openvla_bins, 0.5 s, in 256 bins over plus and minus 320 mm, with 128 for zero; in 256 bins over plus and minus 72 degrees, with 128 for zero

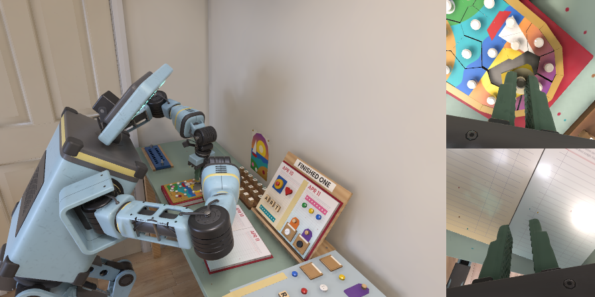R -12 247 1092, -1 90 43, 83 24 -50, 21. L -106 121 1367, -17 83 53, 65 -31 69, 11. Base. Camera 769, 1 -91 -42

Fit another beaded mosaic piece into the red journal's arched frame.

128 128 128 128 128 128 48 125 136 125 128 119 124 18 128 128 128
